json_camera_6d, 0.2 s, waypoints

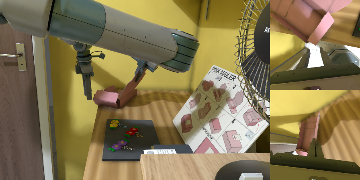R 7 -58 1088, -30 59 75, 79 59 -15, 2. L -233 25 1074, 0 91 42, 40 38 -83, 44. Base. Camera 416, 5 -95 -30
{"right": {"position": [0.007, -0.058, 1.088], "rotation": [0.532, -0.552, 0.643, 0.793, 0.590, -0.150], "gripper": 0.002}, "left": {"position": [-0.233, 0.025, 1.074], "rotation": [0.916, -0.167, 0.364, 0.401, 0.381, -0.833], "gripper": 0.044}, "base": [0.000, 0.000, 0.000]}

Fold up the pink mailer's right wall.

{"right": {"position": [0.008, -0.055, 1.090], "rotation": [0.532, -0.561, 0.634, 0.799, 0.581, -0.156], "gripper": 0.000}, "left": {"position": [-0.233, 0.044, 1.084], "rotation": [0.916, -0.167, 0.364, 0.401, 0.381, -0.833], "gripper": 0.044}, "base": [0.000, 0.000, 0.000]}
